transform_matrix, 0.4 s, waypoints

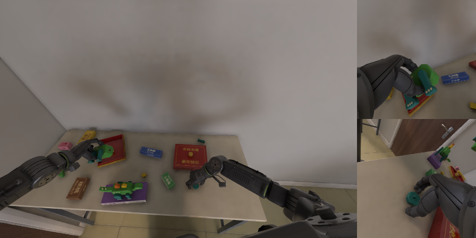R 360 -159 12, 0 0 -100, 0 100 0, 48, tips 13 8 104, 20 71 105, 5 67 105, -8 34 52, -18 33 48. L 513 252 242, 22 -42 -88, -95 12 -29, 43, tips 13 -13 105, 19 -69 106, 5 -69 106, -7 -26 66, -16 -28 65. Base. Camera 133 -17 745, 70 -15 -70, -21 -98 0
right matrix: -1.000 0.001 0.000 0.360 0.001 1.000 0.003 -0.159 0.000 0.003 -1.000 0.012; gripper: 0.048; thumb: 0.013 0.008 0.104; index: 0.020 0.071 0.105; middle: 0.005 0.067 0.105; ring: -0.008 0.034 0.052; little: -0.018 0.033 0.048
left matrix: -0.221 -0.951 0.215 0.513 -0.902 0.115 -0.417 0.252 0.372 -0.286 -0.883 0.242; gripper: 0.043; thumb: 0.013 -0.013 0.105; index: 0.019 -0.069 0.106; middle: 0.005 -0.069 0.106; ring: -0.007 -0.026 0.066; little: -0.016 -0.028 0.065
base: 0.000 0.000 0.000

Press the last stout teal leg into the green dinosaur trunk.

right matrix: -0.999 0.036 0.000 0.366 0.036 0.999 0.007 -0.158 0.000 0.007 -1.000 0.048; gripper: 0.045; thumb: 0.013 0.010 0.104; index: 0.020 0.068 0.105; middle: 0.005 0.068 0.105; ring: -0.008 0.034 0.054; little: -0.017 0.033 0.049
left matrix: -0.221 -0.951 0.216 0.513 -0.902 0.115 -0.417 0.252 0.371 -0.287 -0.883 0.242; gripper: 0.028; thumb: 0.017 -0.054 0.089; index: 0.018 -0.045 0.100; middle: 0.005 -0.045 0.098; little: -0.015 -0.028 0.065
